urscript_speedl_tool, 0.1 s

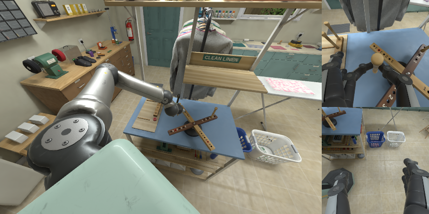R 597 433 -274, 22 73 64, 97 -11 -21, 126, tips 0 -75 145, 23 74 147, 0 74 147, -23 74 147. L 131 581 550, 32 67 67, 90 2 -45, 8, tips 0 15 144, 23 -80 145, 0 -11 146, -23 -78 145. Base. Head 42 46. Camera 1614, 0 72 70, 100 0 0

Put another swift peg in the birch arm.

speedl(in_tool([0.000, 0.000, 0.000, 0.00, 0.00, 0.00]), a=5) # right
rq_move(0) # right
set_thumb([0.000, 0.000, 0.000]) # right
set_index([0.000, 0.000, 0.000]) # right
set_middle([0.000, 0.000, 0.000]) # right
set_ring([0.000, 0.000, 0.000]) # right
speedl(in_tool([-0.030, 0.224, -0.061, -0.24, 0.03, 0.27]), a=5) # left
rq_move(255) # left
set_thumb([0.000, 0.000, 0.000]) # left
set_index([0.000, 0.000, 0.000]) # left
set_middle([0.000, 0.000, 0.000]) # left
set_ring([0.000, 0.000, 0.000]) # left
set_base([0.000, 0.000, 0.00])
set_head([0.00, 0.00])
